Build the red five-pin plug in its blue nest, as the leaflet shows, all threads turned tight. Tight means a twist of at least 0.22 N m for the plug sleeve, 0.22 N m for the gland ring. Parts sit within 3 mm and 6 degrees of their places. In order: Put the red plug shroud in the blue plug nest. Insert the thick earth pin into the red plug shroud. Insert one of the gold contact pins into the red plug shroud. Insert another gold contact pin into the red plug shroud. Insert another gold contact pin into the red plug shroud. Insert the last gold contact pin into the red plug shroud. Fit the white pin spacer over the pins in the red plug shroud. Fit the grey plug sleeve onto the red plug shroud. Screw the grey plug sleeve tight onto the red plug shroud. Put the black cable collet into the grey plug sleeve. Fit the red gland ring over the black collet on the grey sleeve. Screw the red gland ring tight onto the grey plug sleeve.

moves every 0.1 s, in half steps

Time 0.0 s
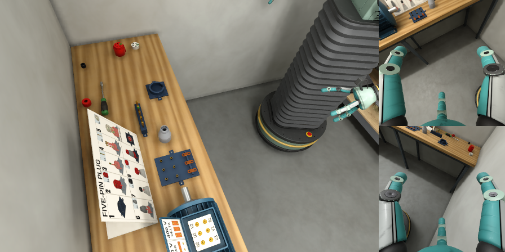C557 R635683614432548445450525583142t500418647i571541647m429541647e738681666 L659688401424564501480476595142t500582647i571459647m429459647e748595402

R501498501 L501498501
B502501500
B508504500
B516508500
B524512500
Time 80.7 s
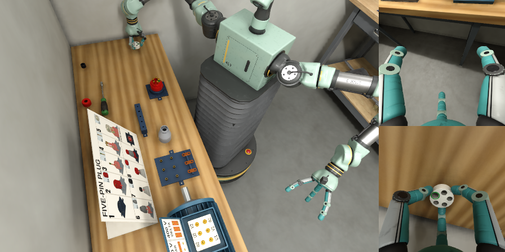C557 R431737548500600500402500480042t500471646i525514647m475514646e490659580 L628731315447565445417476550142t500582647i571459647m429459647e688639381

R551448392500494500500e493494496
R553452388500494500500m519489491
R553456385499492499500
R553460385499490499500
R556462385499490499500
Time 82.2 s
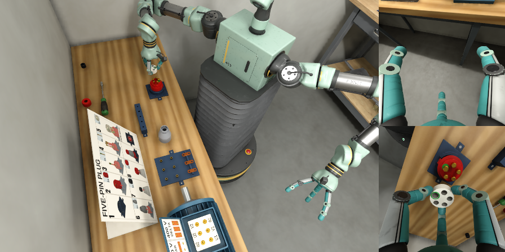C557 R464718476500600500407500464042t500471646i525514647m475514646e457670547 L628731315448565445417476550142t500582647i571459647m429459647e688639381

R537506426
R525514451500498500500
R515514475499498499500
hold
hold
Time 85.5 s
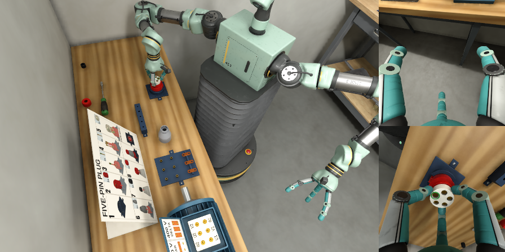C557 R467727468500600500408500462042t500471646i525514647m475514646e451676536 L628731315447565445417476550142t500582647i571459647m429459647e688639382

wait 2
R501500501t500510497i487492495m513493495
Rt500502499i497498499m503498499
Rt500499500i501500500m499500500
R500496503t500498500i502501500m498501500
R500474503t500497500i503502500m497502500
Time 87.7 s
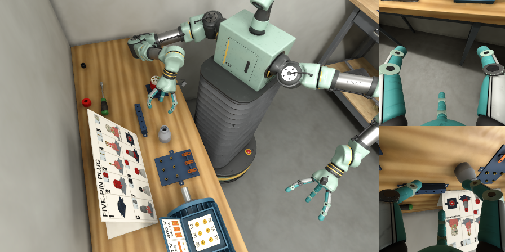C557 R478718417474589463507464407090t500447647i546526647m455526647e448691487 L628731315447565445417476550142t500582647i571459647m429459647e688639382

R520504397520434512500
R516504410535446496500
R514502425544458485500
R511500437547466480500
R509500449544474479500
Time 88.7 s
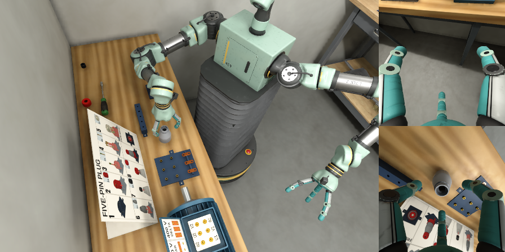C557 R483720392500600500549500413090t500447647i546526647m455526647e458682455 L628731315447565445417476550142t500582647i571459647m429459647e688638382

R500498500
hold
hold
hold
R501512504t500504500i497498500m504498500
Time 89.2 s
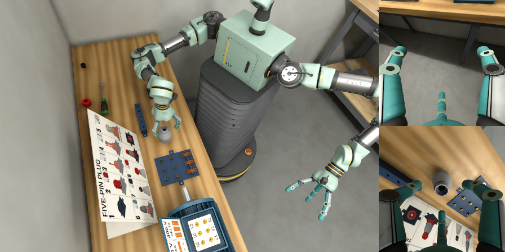C557 R483720392500600500549500413090t500447647i546526647m455526647e458682455 L628731315447565445417476550142t500582647i571459647m429459647e688638382

R503524506499500501500t500512500i490494500m510494500
R503540506i490494500
R501546504t500502500i497498500m503498500
R500552503t500508499i490494498m510494498
R501554501t500503499i496498499m503498499
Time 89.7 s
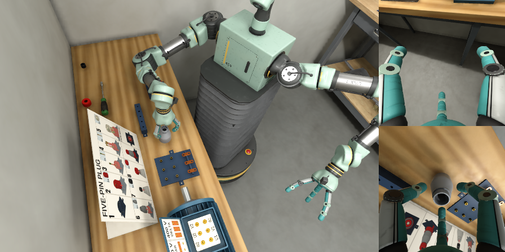C557 R483729393500600500549500413063t500460646i534519646m467519646e459689456 L628731315447565445417476550142t500582647i571459647m429459647e688638382

R500554503t500509499i489494498m510494498e518556502
R500552503t500498501i502501501m497502501
R500544503
R500536503i505503501m495503501
R500524503t500499500
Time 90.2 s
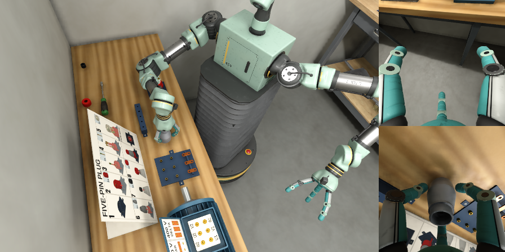C557 R483739393500600500549500413064t500460647i534520647m465520646e462698457 L628731315447565445417476550142t500582647i571459647m429459647e688638382

R500516503
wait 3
R500498503
hold
hold
Rt500505500i496498500m507496500
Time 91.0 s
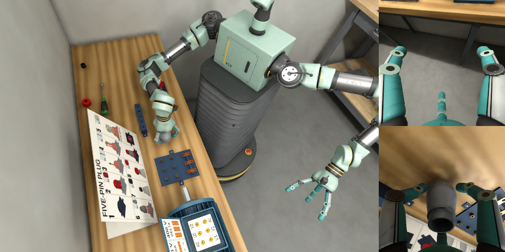C557 R483741393500600500549500413064t500460647i535520647m465520646e463700458 L628731315447565445417476550142t500582647i571459647m429459647e688638382

R500498503501498499500m509495500
R500498503501496499500t500505500i496498500m504498500
R500494503501494499500t500501500i496498500m499500500
R498476510500486500500t500507498i492495498m508495498
R495452524500476500500t500514496i484491495m517489494
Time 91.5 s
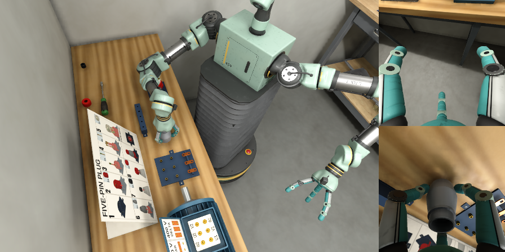C557 R483740393500600500554500416055t500464647i531518647m470518647e462700457 L628731315447565445417476550142t500582647i571459647m429459647e688638382

R489432552499458501500t500519494i478487491m525486490
R485424579500442500500t500519494m523486490e447434557
R479428601500428500500e442434578
R477436611500420500500e446440588
R477446611501416499500e453452595
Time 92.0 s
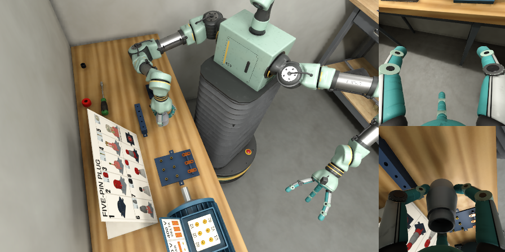C557 R480726410500600500585500447053t500465647i530517646m471518646e452688469 L628731315447565445417476550142t500582647i571459647m429459647e688638382

R479454607501414499500e462454593
R480458603501412499500e467454593
R481464602500412500500e473458596
R481468602500412500500e482468593
R479470601500414500500e487474596
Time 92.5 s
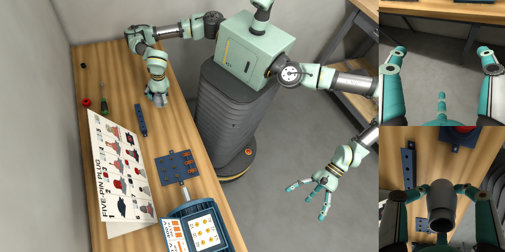C557 R476719429500600499600500500053t500465647i530517646m471518646e446679489 L628731315447565445417476550142t500582647i571459647m429459647e688639382

R479472604501414499500e491472603
R477474609501414499500e497474612
R477478617501414499500e504476625
R475480621500416500500e514482629
R477490620500424500500
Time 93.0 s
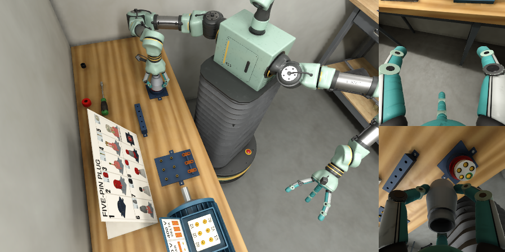C557 R471714451500600500582500557053t500465647i530517646m471518646e445674514 L628731315447565445417476550142t500582647i571459647m429459647e688639382

R478498610500436500500
R485512585500450500500
R489518558501464501500
R495516530t500518494i479489491m522485490
hold
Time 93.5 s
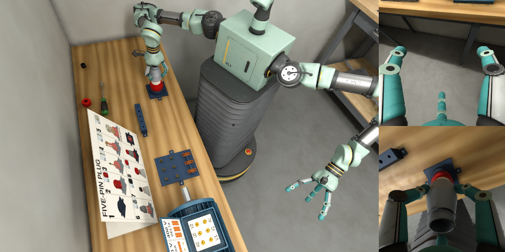C557 R468717467500600500557500582053t500465647i530517646m470517646e450676532 L628731315447565445417476550142t500582647i571459647m429459647e688639382

R499502504
hold
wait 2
R503500503
R503504503499498499500
R504510504
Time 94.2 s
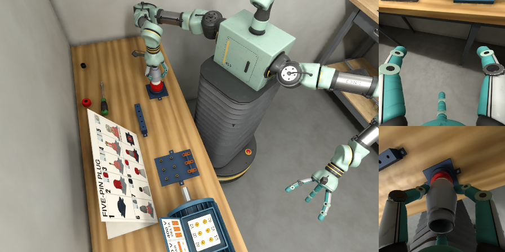C557 R468717468500600500557500582053t500465647i529518646m470517646e450677533 L628731315447565445417476550142t500582647i571459647m429459647e688639382

R501512504
R500512503500500500500
R500512503
R501512501
R501512501
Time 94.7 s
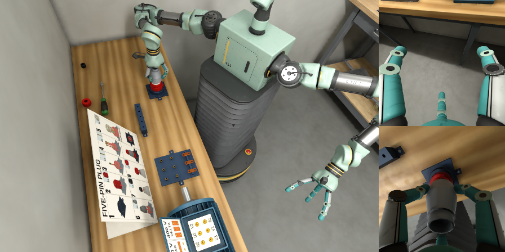C557 R468720468500600500556500583053t500465647i529518646m470517646e451679534 L628731315447565445417476550142t500582647i571459647m429459647e688639382

R501512501
R501514501
R500514503i480488492m522486490
R500514503
R500512503
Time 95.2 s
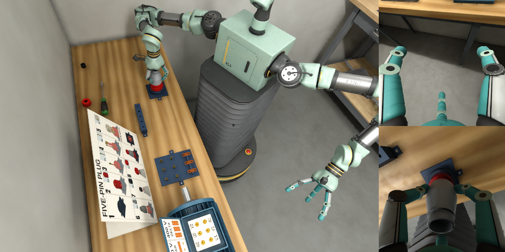C557 R468723468500600500556500583053t500465647i530517646m470517646e451681534 L628731315447565445417476550142t500582647i571459647m429459647e688639382

R501512501
R501510501
hold
R500498503
hold
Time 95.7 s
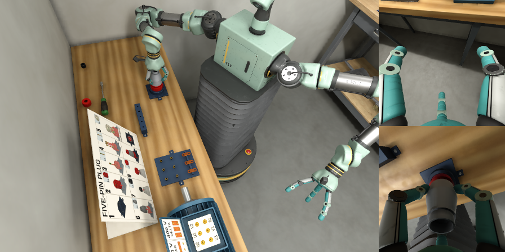C557 R468725468500600500557500582053t500465647i530517646m470517646e452681535 L628731315447565445417476550142t500582647i571459647m429459647e688639382

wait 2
R501498501
hold
R501498501500512500500t500522492i476485489m527483487
R501498501500552500500t500524491i473484487m529482485
R501498501500592500500t500525491
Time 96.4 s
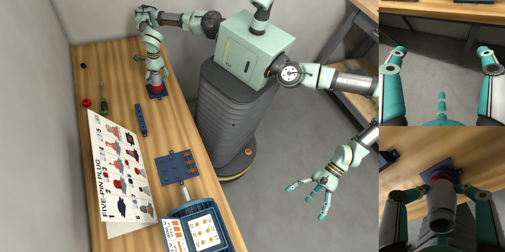C557 R468725468500600500567500574053t500465646i530517646m471517646e452681534 L628731315447565445417476550142t500582647i571459647m429459647e688639382

R501498501500622500500m529481485
R500498500500634500500
R500498500500636500500
R500498500500638500500
R500498500500636500500
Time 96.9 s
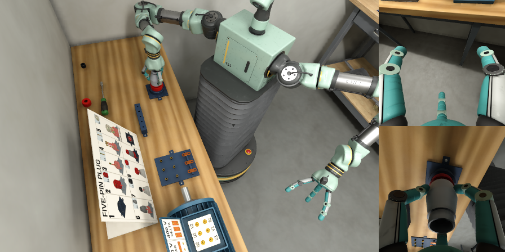C557 R468725468500600500599500490053t500465646i530517646m471517646e451676535 L628731315447565445417476550142t500582647i571459647m429459647e688639382

R500500500500638500500
R500500500500636500500
R500500500500638500500
R499498499500636500500
R499498499499638499500
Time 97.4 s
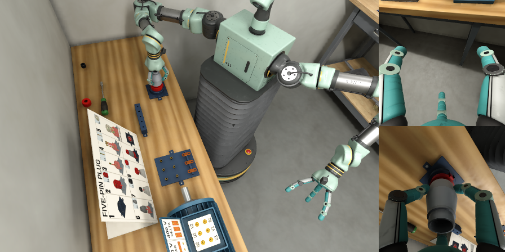C557 R468725467500600500548500412053t500465646i530517646m471517646e451672535 L628731315447565445417476550142t500582647i571459647m429459647e688639382

R499498499499636499500
R499500501499638499500
R499500501500636500500
R499500501500638500500
R499498501500636500500
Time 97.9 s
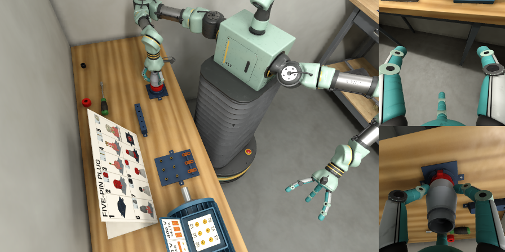C557 R468725467500600500455500410053t500465646i530517646m471517646e451669535 L628731315447565445417476550142t500582647i571459647m429459647e688639382

R499498501500638500500
R500500503499638501500
R500500503499638501500
R500500503499636501500
R499498504500624500500i473485487m529480484
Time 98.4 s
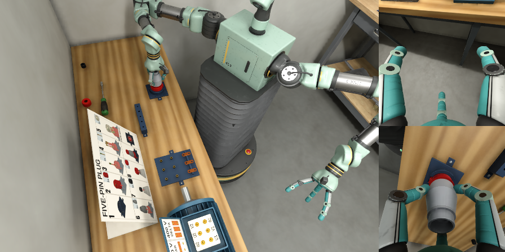C557 R468725468500600501401500486053t500465646i530517646m471517646e451666535 L628731315447565445417476550142t500582647i571459647m429459647e688639382

R497498503500586500500
hold
R499498501
hold
hold
R500498503499496501500t499522492i475487490m527482487e499508501
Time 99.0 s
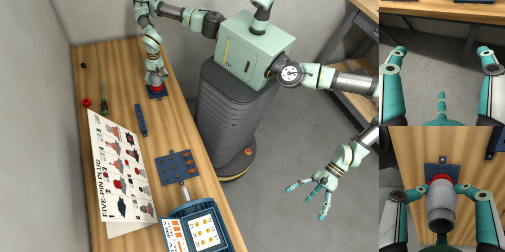C557 R467725468500600501401500514053t500465646i530517646m471517646e451665535 L628731315447565445417476550142t500582647i571459647m429459647e688639382

R499498501499486501500t500510497i488494497m513491496
R499498501499448501500t500499500i501500500m500500501
R500498500500408500500t500499500i502501500m499501500
R500500500500376500500t500498500i503501500m498502500
R501500501500362500500t500498500i503502500m498503500
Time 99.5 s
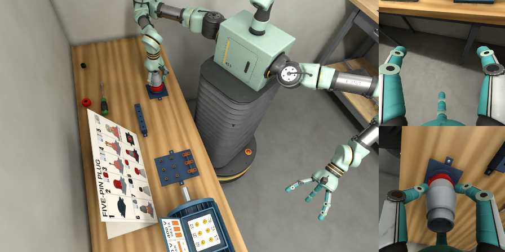C557 R467725467500600501403500474058t500461647i531518646m468517647e451667535 L628731315447565445417476550142t500582647i571459647m429459647e688639382

R501500501500360500500t500497500i503502500m498502500
R501498501500358500500i502501500
R503498500500358500500t500499500m498501500
R503498500500358500500i501501500
R503498500499358499500
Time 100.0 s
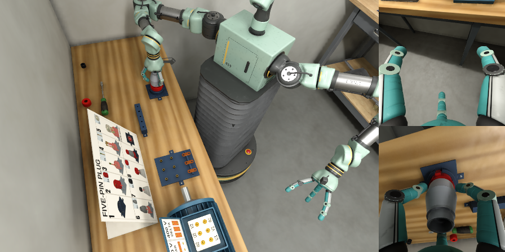C557 R467725467500600500469500405064t500459647i534520646m466520647e451670535 L628731315447565445417476550142t500582647i571459647m429459647e688639382

R503498503500358500500i501501500m499501500
R503498503500360500500
R503498503500360500500
R503498503500360500500
R503498503500358500500
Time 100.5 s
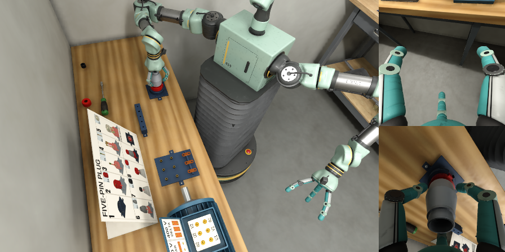C557 R468725467500600500563500422066t500459647i535521646m465520647e451673535 L628731315447565445417476550142t500582647i571459647m429459647e688639382

R501498504500358500500
R501498504500358500500
R501498504500358500500
R500498503500360500500e501528499
R500498503500360500500
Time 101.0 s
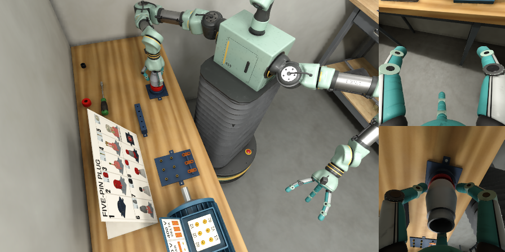C557 R468725468500600500599500511066t500459647i535521646m465520647e451677535 L628731315447565445417476550142t500582647i571459647m429459647e688639382

R500500503500360500500
R499500504500358500500
R500498506499358499500
R499498504499358499500
R500498503499366499500
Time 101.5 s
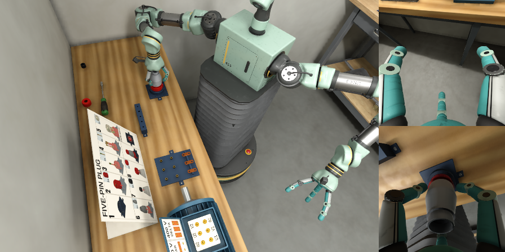C557 R468725468501600500544499590066t500459647i535521646m465520647e452682535 L628731315447565445417476550142t500582647i571459647m429459647e688639382

R500498503499404501500
R500498503499446501500
hold
hold
hold
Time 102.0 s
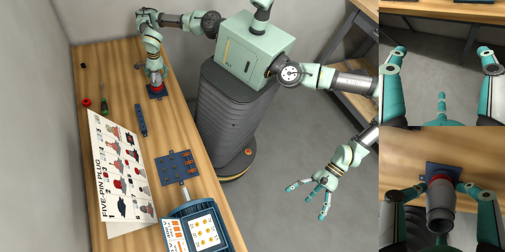C557 R468725468500600500503500600066t500459647i535521646m465520647e452684534 L628731315447565445417476550142t500582647i571459647m429459647e688639382

hold
R501498501500502500500t500509500i493496501m508496500
R501498501500504500500t500503499i497498500m504498499
R501498501500508500500t500511497i487492496m514492496
R501498501500518500500t500518494i479487491m522487491
R501498501500554500500t500523492i472484487m528483487
